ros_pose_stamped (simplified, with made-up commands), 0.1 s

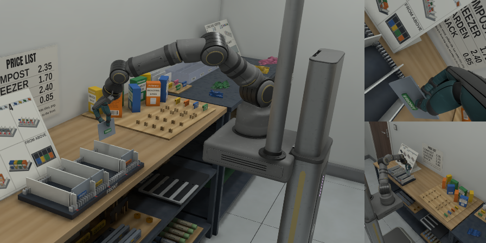R 512 285 158, -18 -17 -97, 98 2 -19, 0, tips 12 32 104, 17 43 104, 5 43 103. Base. Camera -354 1496 757, 40 -84 -36, -89 -45 6
pose: {position: {x: 0.5119, y: 0.2846, z: 0.1580}, orientation: {x: -0.690, y: -0.713, z: 0.126, w: 0.006}}
gripper: {position: 0.0000}
thumb: {thumb_x: 0.0116, thumb_y: 0.0317, thumb_z: 0.1043}
index: {index_x: 0.0171, index_y: 0.0432, index_z: 0.1044}
middle: {middle_x: 0.0047, middle_y: 0.0432, middle_z: 0.1032}
base: {forward: 0.0000, left: 0.0000, turn_left: 0.000}

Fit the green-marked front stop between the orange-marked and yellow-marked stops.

pose: {position: {x: 0.4780, y: 0.3312, z: 0.1603}, orientation: {x: -0.697, y: -0.710, z: 0.104, w: -0.018}}
thumb: {thumb_x: 0.0131, thumb_y: 0.0428, thumb_z: 0.1005}
index: {index_x: 0.0169, index_y: 0.0380, index_z: 0.1023}
middle: {middle_x: 0.0043, middle_y: 0.0383, middle_z: 0.1007}
base: {forward: 0.0000, left: -0.0002, turn_left: 0.000}
